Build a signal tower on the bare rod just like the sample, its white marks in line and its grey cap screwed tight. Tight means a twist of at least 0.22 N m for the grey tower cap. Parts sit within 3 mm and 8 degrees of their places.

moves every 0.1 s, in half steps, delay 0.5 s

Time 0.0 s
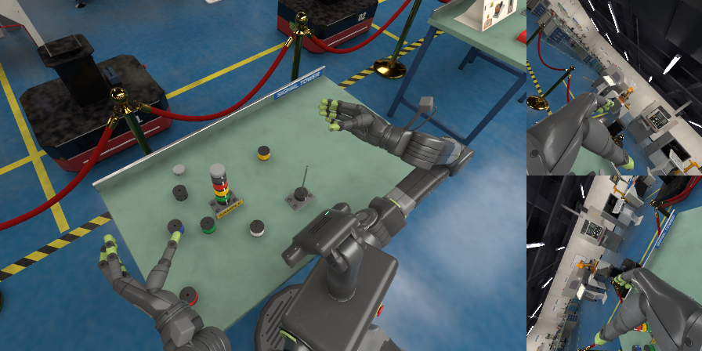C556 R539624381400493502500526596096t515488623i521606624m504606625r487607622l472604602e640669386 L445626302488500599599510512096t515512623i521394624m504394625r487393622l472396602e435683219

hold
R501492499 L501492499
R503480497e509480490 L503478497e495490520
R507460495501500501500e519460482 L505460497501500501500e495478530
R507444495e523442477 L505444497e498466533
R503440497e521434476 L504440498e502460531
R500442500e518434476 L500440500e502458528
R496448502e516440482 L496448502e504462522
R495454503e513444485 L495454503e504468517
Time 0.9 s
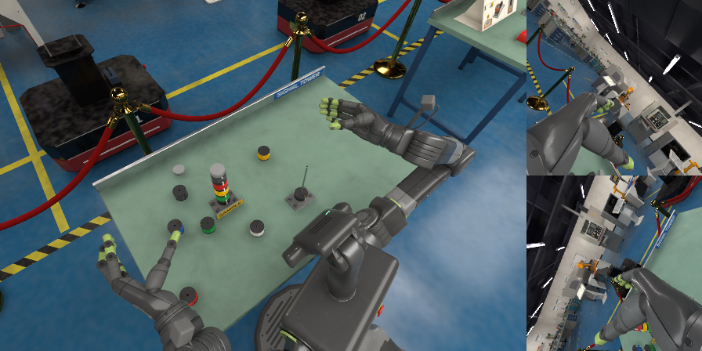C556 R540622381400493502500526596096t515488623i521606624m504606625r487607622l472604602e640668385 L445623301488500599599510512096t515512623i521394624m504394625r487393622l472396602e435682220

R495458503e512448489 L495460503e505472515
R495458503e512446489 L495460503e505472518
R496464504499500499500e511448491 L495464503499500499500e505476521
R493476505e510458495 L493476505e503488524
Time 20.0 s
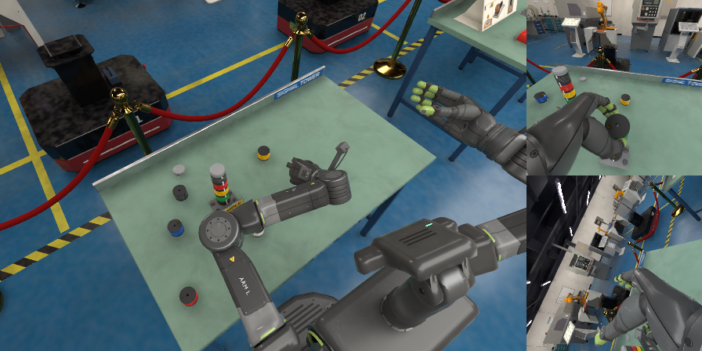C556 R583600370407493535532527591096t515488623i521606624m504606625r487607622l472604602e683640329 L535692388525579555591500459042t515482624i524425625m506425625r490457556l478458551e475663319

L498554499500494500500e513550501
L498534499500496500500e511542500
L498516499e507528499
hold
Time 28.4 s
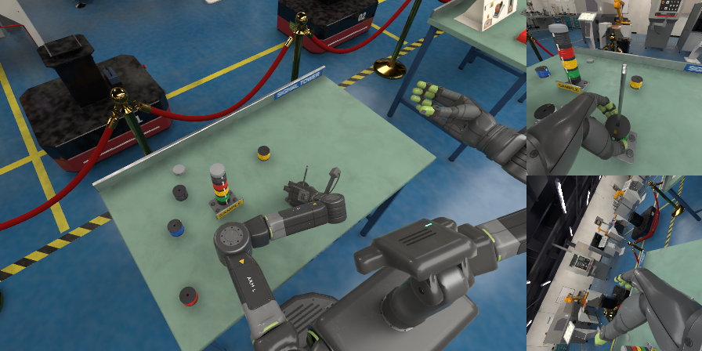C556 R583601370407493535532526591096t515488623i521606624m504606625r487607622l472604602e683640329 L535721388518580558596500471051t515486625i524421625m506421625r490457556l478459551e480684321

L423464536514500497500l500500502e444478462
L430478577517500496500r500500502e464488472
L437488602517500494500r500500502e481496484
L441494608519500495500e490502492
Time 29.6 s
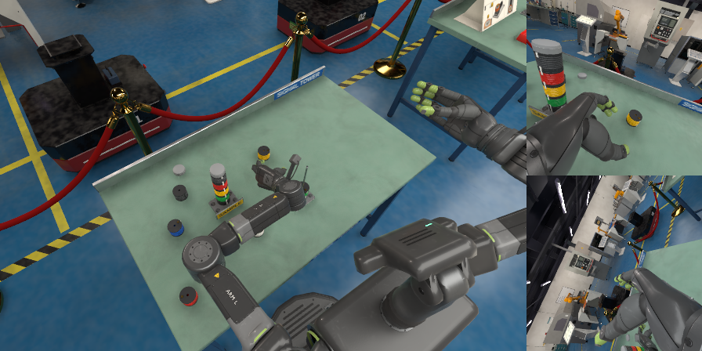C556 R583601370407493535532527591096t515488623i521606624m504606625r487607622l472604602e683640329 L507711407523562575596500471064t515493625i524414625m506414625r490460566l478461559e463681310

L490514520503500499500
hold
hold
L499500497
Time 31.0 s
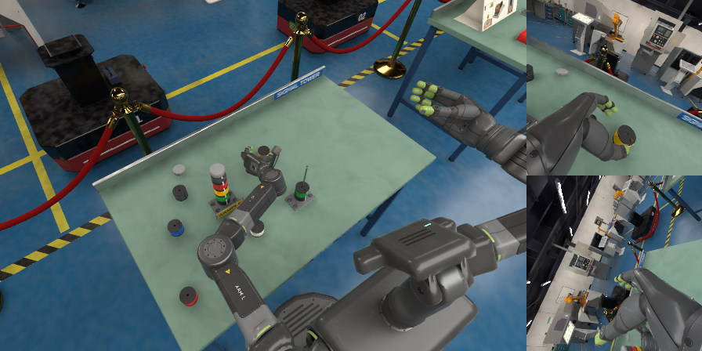C556 R583601370407493535532526591096t515488623i521606624m504606625r487607622l472604602e683640329 L498721428525554581595500470064t515493625i524414625m506414625r490460566l478461559e471689315

L503512510
hold
hold
hold
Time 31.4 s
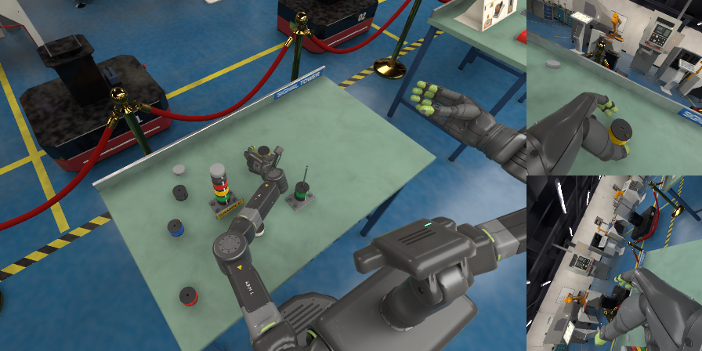C556 R583601370407493535532527591096t515488623i521606624m504606625r487607622l472604602e683640329 L500729436525553581595501470064t515493625i524414625m506414625r490460566l478461559e480694318

Lt500495500i500506500m500506500
L498498499501500498500t500489500i500511500m500511500
Lt500489500i500512500m500512500
Lt500490500i500505500m500505500
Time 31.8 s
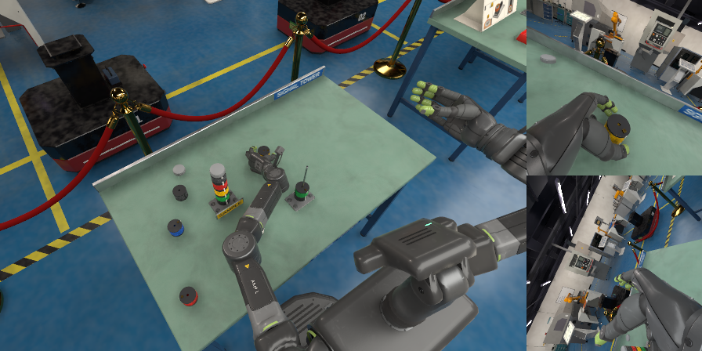C556 R583601370407493535532527591096t515488623i521606624m504606625r487607622l472604602e683640329 L501733438525553581595501470064t515493625i524414625m506414625r490460566l478461559e485696320

L499498497t500502500i500501500
Lt501487498i499507499m500506498r500500499
Lt502471493i498516497m500514496r500500497l501500498
Lt503460487i498521495m500519494
L498488499t503462487i498520495m499518494r500500497l501499497
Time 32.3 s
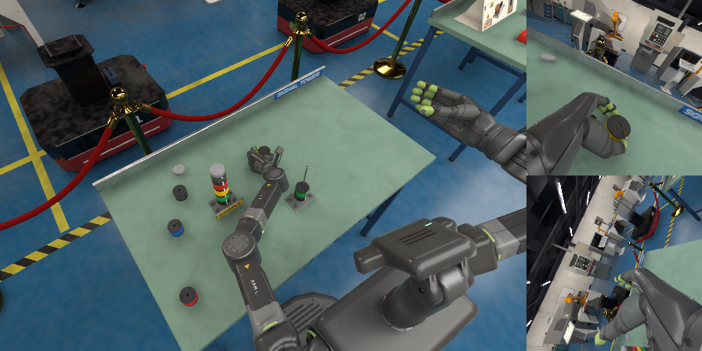C556 R583601370407493535532527591096t515488623i521606624m504606625r487607622l472604602e683640329 L501733439525553581596500470046t515485625i524424626m506424625r490460566l478461559e485696320

L498470499i498521495m499519494r500500497
L499446497500502500500t503466489i498520495m499518494l500500498
L501426492500506500500t502470491i498518496m500516495r499500497l500500498e468464498
L506410479500516500500t502474494i498515497m500514497l500500498e447456487
L513402462500528500500t501477495i499514497m500512497r500499497l500499498e425452472
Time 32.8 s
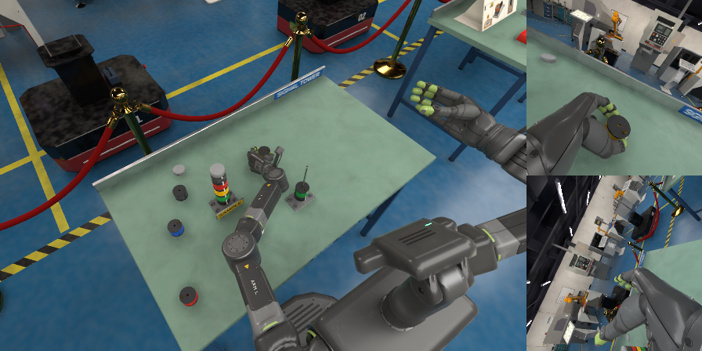C556 R583601370407493535532527591096t515488623i521606624m504606625r487607622l472604602e683640329 L501733438525553581596500470042t515483624i524425625m506426625r491460563l479461558e485696320

L521402444500538500500t501479496i499512498m500511497l500499498e413452459
L528414431500544500500t501481496i499511498m500509497r500499498l500499498e414454450
L530424426500544500500t501482497i499510498m500509498r499499499e423456450
L532430425501544498500t501480497l500499499e430456448
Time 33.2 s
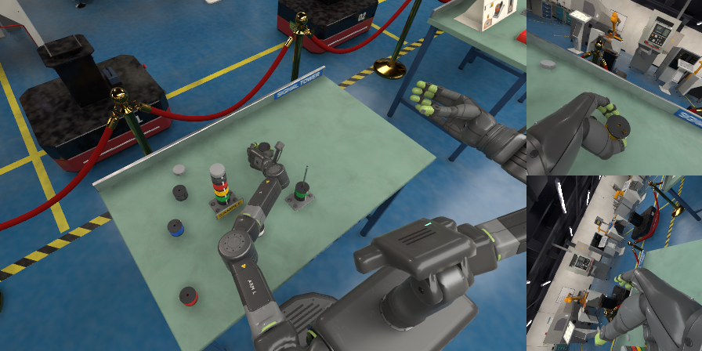C556 R583601370407493535532527591096t515488623i521606624m504606625r487607622l472604602e683640329 L501725438526553581595500469042t515483624i524425625m506426625r490460560l479460555e482693319

L532432425501544498500t502476495i499512498m500511497r500499499e438452449
L534430425500546500500t502474494i499513497r500498499e447446450
L535430424500546500500m500512496e453440451
L535430424500544500500e459436451
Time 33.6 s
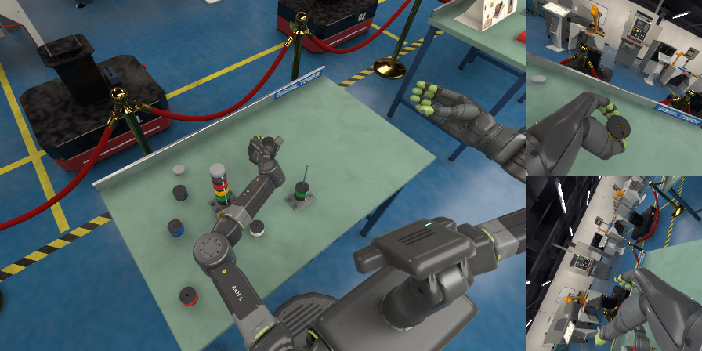C556 R582601370407493535532526591096t515488623i521606624m504606625r487607622l472604602e683640329 L505707429543553573586500450043t515484624i524426625m506426625r490459557l478459552e467684313

L532434427500540500500
L529438434500534500500
L524450445501528498500
L519462458499520497500
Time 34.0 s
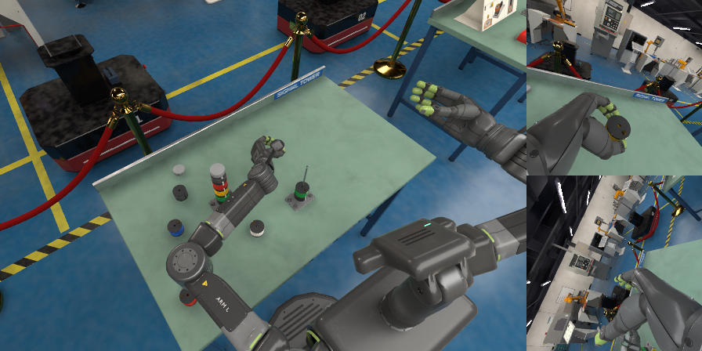C556 R583601370407493535532526591096t515488623i521606624m504606625r487607622l472604602e683641329 L512694414562553559569500427043t515484624i524426625m506426625r490458556l478458551e455675303

L510476474498512499500t503475495m499511497
L505486487500506500500
hold
hold
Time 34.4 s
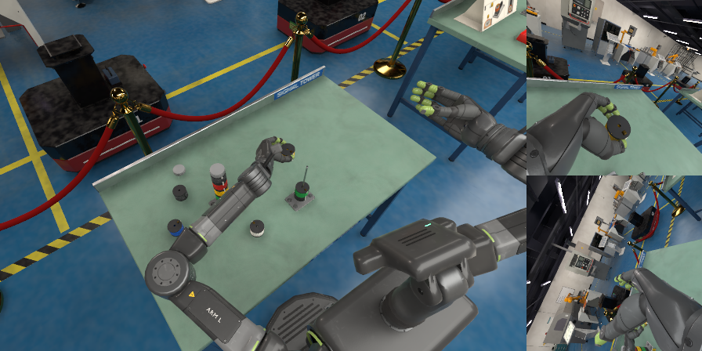C556 R583601370407493535532526591096t515488623i521606624m504606625r487607622l472604602e683641329 L520681398575553539546501411043t515484624i525426625m507426625r490457556l478458551e447662294

hold
L511500494t502476495i498512498
L529502488499500502500
L546506482e511494515
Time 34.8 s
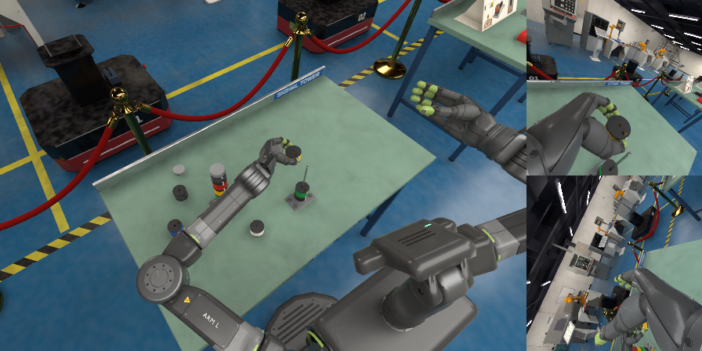C556 R583601370407493535532526591096t515488623i521606624m504606625r487607622l472604602e683641329 L522677393578553534540500408043t515484624i525426625m506427625r490457556l478458551e447660292

L551506482497500503500e512494518
L543506483e512498518
L533506487e509504515
L516504491
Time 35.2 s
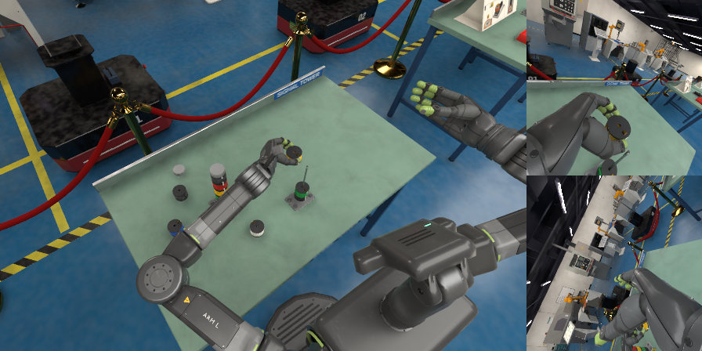C556 R582601370407493535532527591096t515488623i521606624m504606625r487607622l472604602e683641329 L524677393578553534539500408043t516484624i524426625m506427625r490457556l478458551e447660292

hold
hold
hold
hold
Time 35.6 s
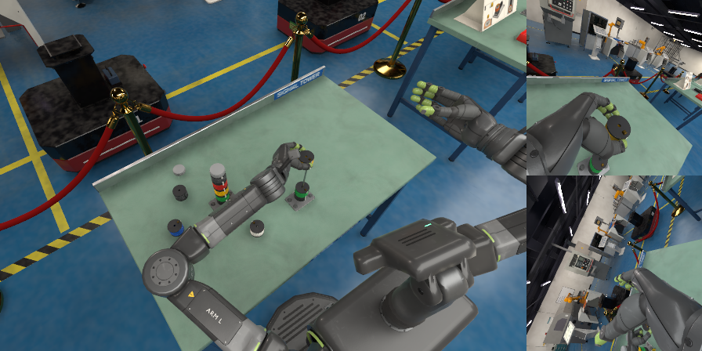C556 R583601370407493535532527591096t515488623i521606624m504606625r487607622l472604602e683641329 L533678390577554533539499408043t516484624i524426626m506427625r490457556l478458551e449660295

L498502499
L498506499
L498508499
L498508499
L498508499
L498510499
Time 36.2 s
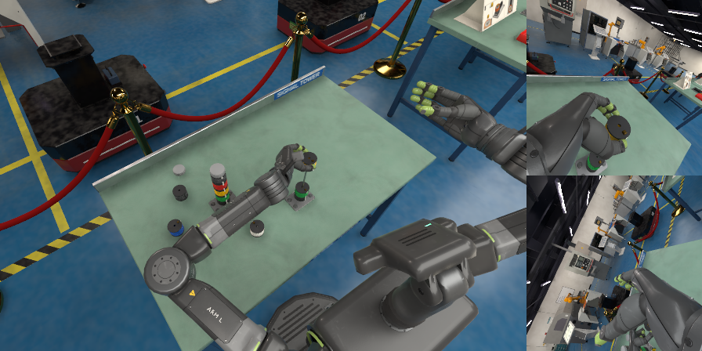C556 R583601370407493535532527591096t515488623i521606624m504606625r487607622l472604602e683640329 L534679389577554533539499408043t516484624i524426626m506427625r490457556l478458551e450661296

hold
hold
hold
L498516499
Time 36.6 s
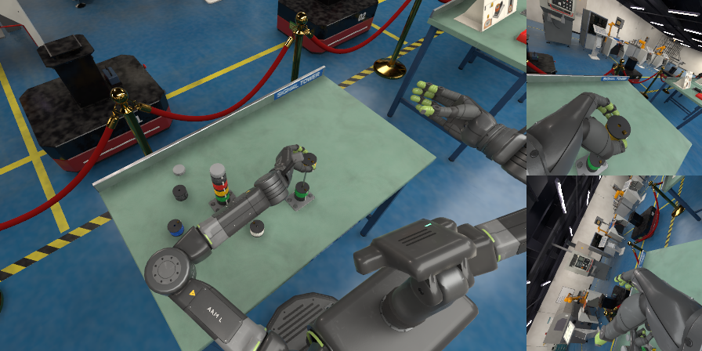C556 R583601370407493535532527591096t515488623i521606624m504606625r487607622l472604602e683640329 L534680389577554533539500408043t516484624i524426626m506427625r490457556l478458551e450662296

L498538499500498500500
L498564499
L498578499500498500500e499554502
L497588497500496500500e502562501
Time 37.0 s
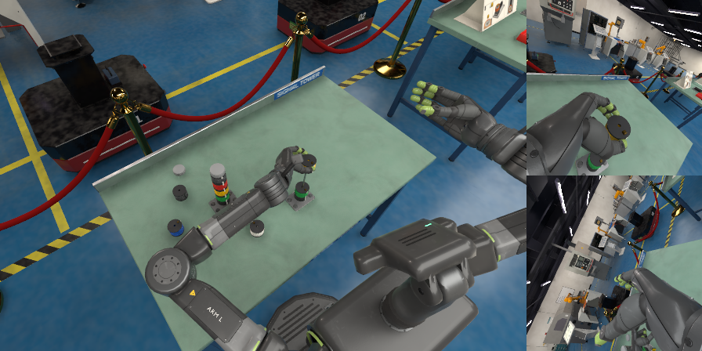C556 R583601370407493535532527591096t515488623i521606624m504606625r487607622l472604602e683640329 L534682389577554533539499408043t516484624i524426626m506427625r490457556l478458551e449663297

L497592497e503568497
L498582499500496500500e506566496
L498568499t501477495m500510497
L498546499
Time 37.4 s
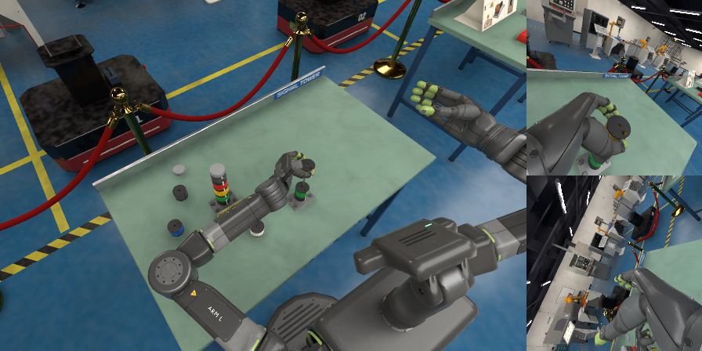C556 R583601370407493535532527591096t515488623i521606624m504606625r487607622l472604602e683640329 L534690389577554533540499408043t516484624i524426626m506427625r490457556l478458551e449668297

L498528499
L498512499
hold
hold
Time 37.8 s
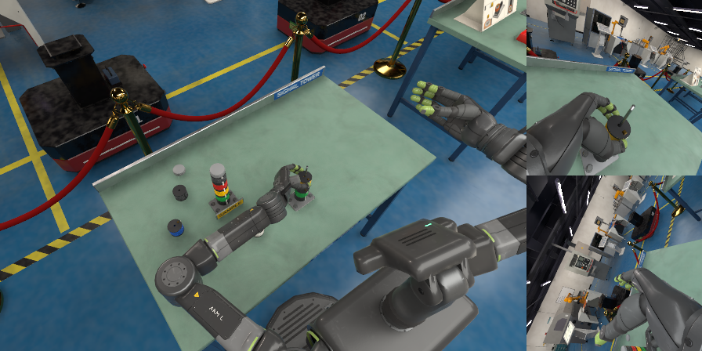C556 R583600370407493535532526591096t515488623i521606624m504606625r487607622l472604602e683640329 L534707389576555535542500409043t516484624i524426626m506427625r490457556l478458551e450680296

Lt501488499i499506499m500505499
Lt500501500i500501500m500501500
Li500499500m500499500
Lt500501500i500498500m500498500
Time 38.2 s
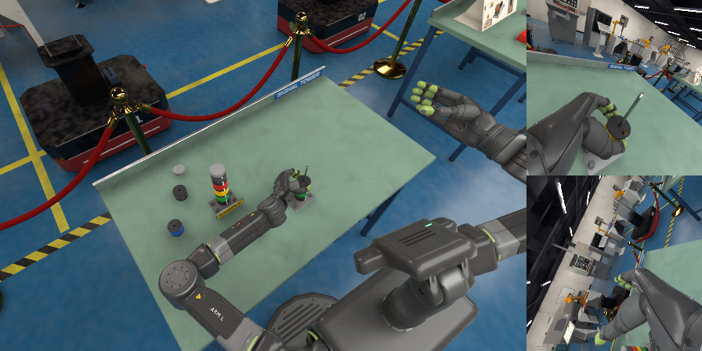C556 R583600370407493535532526591096t515488623i521606624m504606625r487607622l472604602e683640329 L534712389576555535542500409043t515484624i524426626m506427625r490457556l478458551e451686296

Lt500501500i500498500m500498500
L496498499t500502500i500497500m500497500
L481492493t500507500i500491500m500491500r500502503l501502502
L465484484i500490500m500490500r500503504l500501503
L445476471t499504500i500493500r500502506l500502505
L432474460500498500500r500500504e459464442
L418480447r500500503e452462422
L410484434499496502500r500500502l501500502e452466405
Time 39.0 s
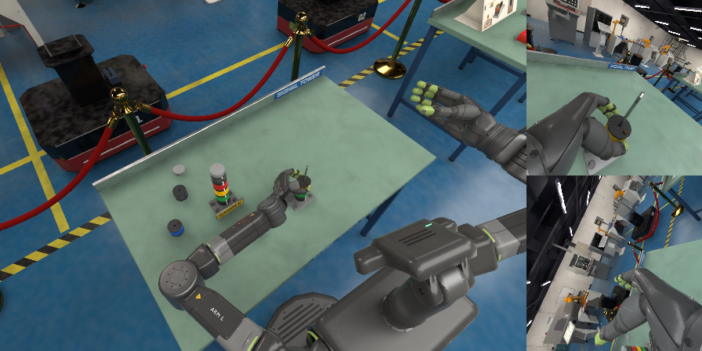C556 R583601370407493535532527591096t515488623i521606624m504606625r487607622l472604602e683640329 L534712389576555535542499409051t516488625i524422626m506423625r490457556l478458551e451686296

L409494420499496502500r500500502e454476389
L412504413499496502500r500500502l501500502e462480381
L416512410499496502500r500500502e471484378
L416512410499494502500l500500501e481480376
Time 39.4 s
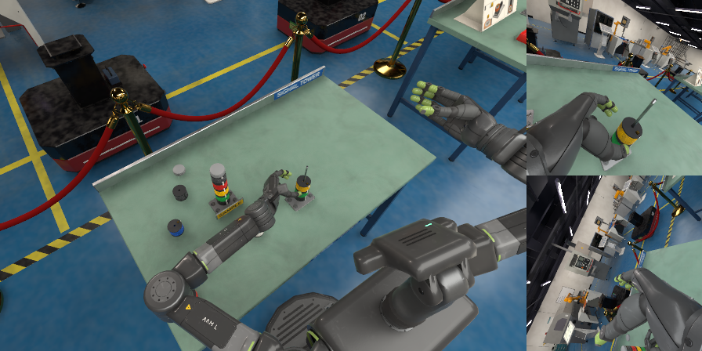C556 R583601370407493535532526591096t515488623i521606624m504606625r487607622l472604602e683640329 L523708383575555536543500410065t515493625i524414626m506414625r490459562l478461556e445681288

L417512411497494503500l500500501
L416514410497494503500
L417512413499494502500
L416514410499494502500
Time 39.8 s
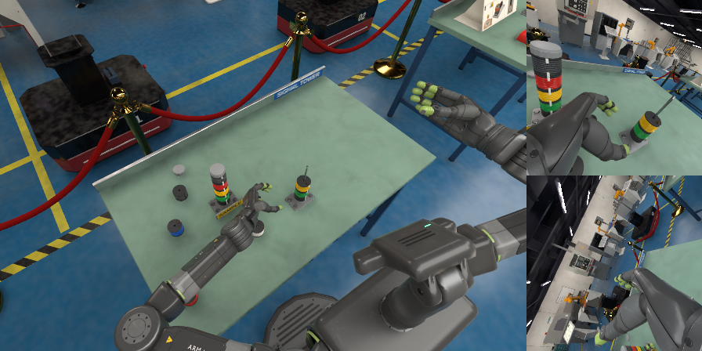C556 R583601370407493535532526591096t515488623i521606624m504606625r487607622l472604602e683641329 L506708368574556538546500411065t515493625i524413626m506414625r490459565l479461558e436676268

L417512411497494503500
L417512413497494503500
L417514413497494503500
L417514413499494502500
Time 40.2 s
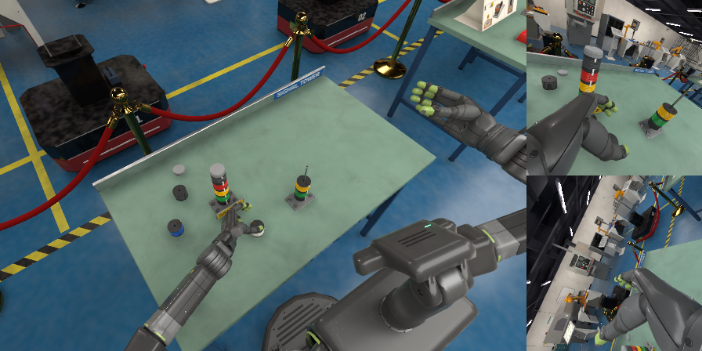C556 R583600370407493535532526591096t515488623i521606624m504606625r487607622l472604602e683641329 L490710351571558541550500413065t515493625i524413626m506414625r490459566l479461560e433672244

L418514413499494504500
L418512413e558518414
L417512413497496503500e561522423
L418512413497496501500e557526433
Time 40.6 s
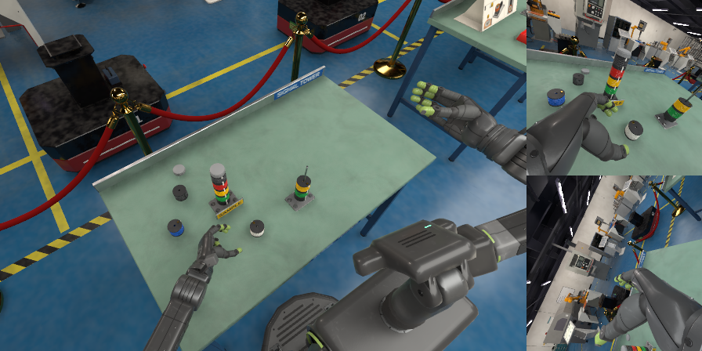C556 R582600369407493535532526591096t515488623i521606624m504606625r487607622l472604602e683641329 L474713334568559543554500416065t515493625i524413626m506414625r490459566l479461560e438670220

L420512414499496502500e555530444
L423512417499496502500
L430510427499496502500
L441510437497496501500
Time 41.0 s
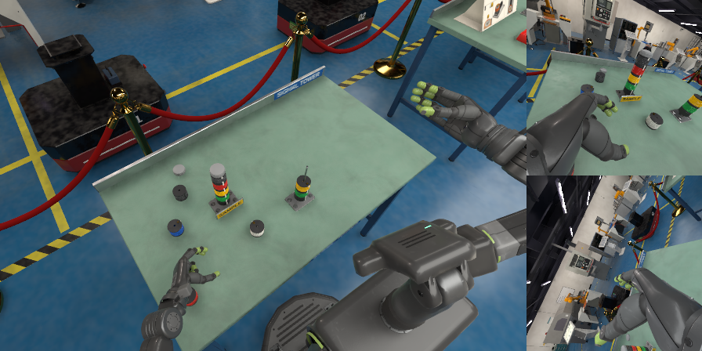C556 R582600369407493535532526591096t515488623i521606624m504606625r487607622l472604602e683641329 L458715317565561546558500418065t515493625i524413626m506414625r490459566l479461560e448672201

L454508453
L466506467
L481502484
hold
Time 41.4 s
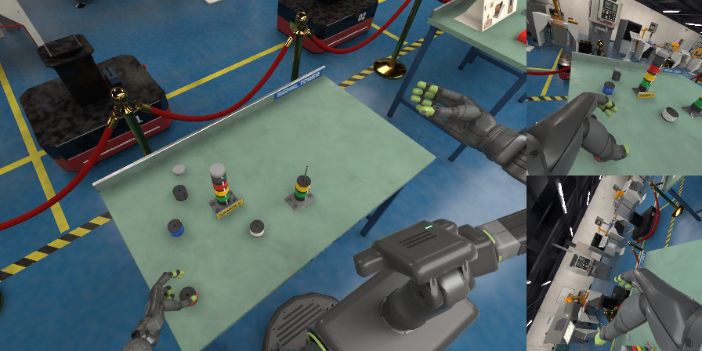C556 R582600369407493535532526591096t515488623i521606624m504606625r487607622l472604602e683640329 L443718300563562548560500420065t515493625i524413626m506414625r490459566l479461560e459678189

hold
hold
hold
hold
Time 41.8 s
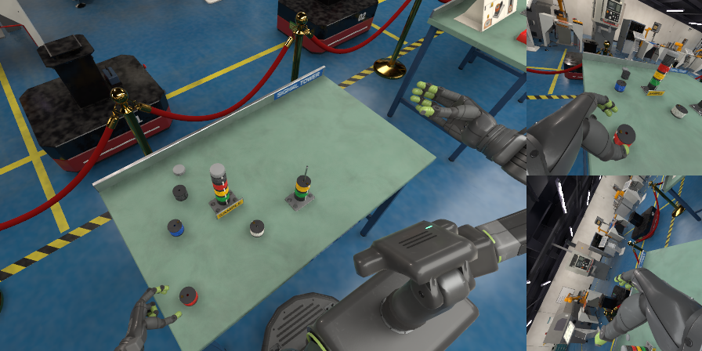C556 R582600369407493535532526591096t515488623i521606624m504606625r487607622l472604602e683640329 L435719292562562548561500421065t515493625i524413626m506414625r490459566l479461560e463680186

hold
L502500505
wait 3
L505510509
L514522514
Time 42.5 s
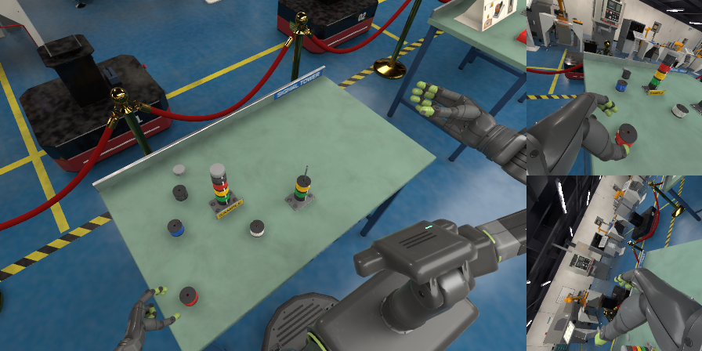C556 R582600369407493535532526591096t515488623i521606624m504606625r487607622l472604602e683640329 L434719291562562548561500421065t515493625i524413626m506414625r490459566l479461560e463680186

L521536522
L526542526
L528544526
L525542523499498502500
L520534519
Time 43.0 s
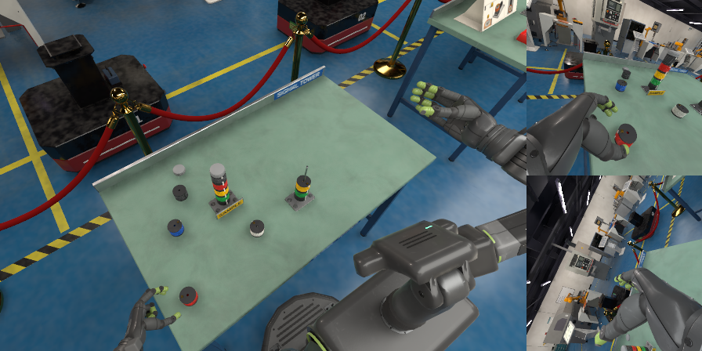C556 R582600369407493535532526591096t515488623i521606624m504606625r487607622l472604602e683640329 L435720292562562548561500421065t515493625i524413626m506414625r490459566l479461560e462680186

L516526515
L509514510
hold
hold
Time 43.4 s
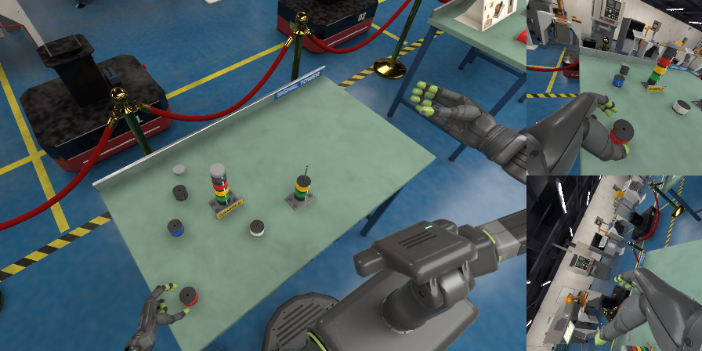C556 R582600369407493535532526591096t515488623i521606624m504606625r487607622l472604602e683640329 L439727296562562548561500421065t515493625i524413626m506414625r490459566l479461560e460680188

hold
Lt500495500i500504500m500506500
Lt500490500i500510500m500511500
Lt500489500i500511500m500512500
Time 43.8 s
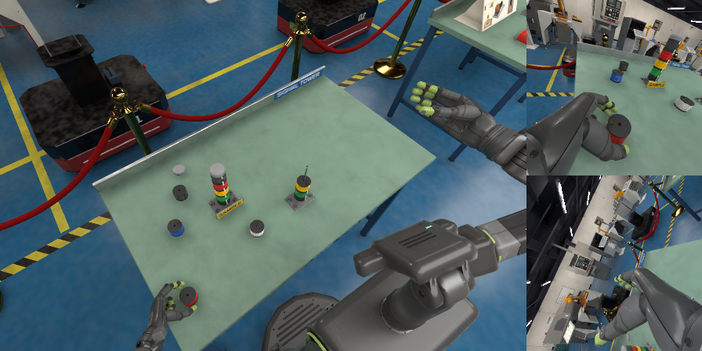C556 R582600369407493535532526591096t515488623i521606624m504606625r487607622l472604602e683640329 L443733299561563548562500421065t515493625i524413626m506414625r490459566l479461560e459679190

Lt500490500i500510500m500505500
Lt500502500
Lt501488498i499507499m500507498r500500499l500500499
Lt502471492i498514496m499515495r500500497l500500497
Lt504459486i498519494m499519493l501500497
